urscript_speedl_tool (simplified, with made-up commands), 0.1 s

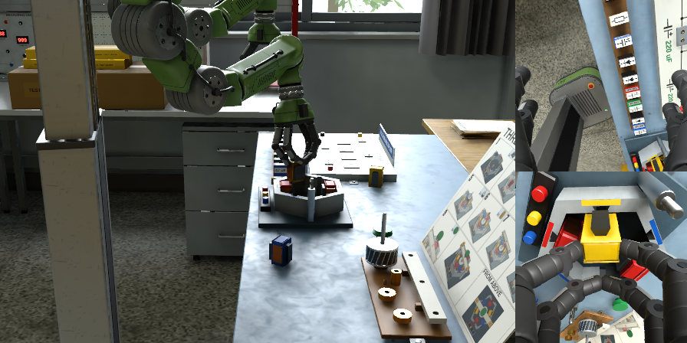R 101 464 1407, 13 97 -23, 86 0 50, 27, tips 18 -21 146, 18 22 146, -18 5 141, -18 -5 141. L 20 333 1839, 0 100 0, 95 0 -32, 126, tips 18 74 147, 18 -74 147, -18 -74 147, -18 74 147. Base. Camera 574, 0 33 94, 100 0 0

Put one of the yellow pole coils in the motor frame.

right: speedl(in_tool([0.011, 0.003, 0.022, 0.00, 0.00, 0.00]), a=5)
right: rq_move(229)
right: set_thumb([0.000, 0.000, 0.000])
right: set_index([0.000, 0.000, 0.000])
right: set_middle([0.000, 0.000, 0.000])
right: set_ring([0.000, 0.000, 0.000])
left: speedl(in_tool([0.000, 0.000, 0.000, 0.00, 0.00, 0.00]), a=5)
left: rq_move(0)
left: set_thumb([0.000, 0.000, 0.000])
left: set_index([0.000, 0.000, 0.000])
left: set_middle([0.000, 0.000, 0.000])
left: set_ring([0.000, 0.000, 0.000])
set_base([0.000, 0.000, 0.00])
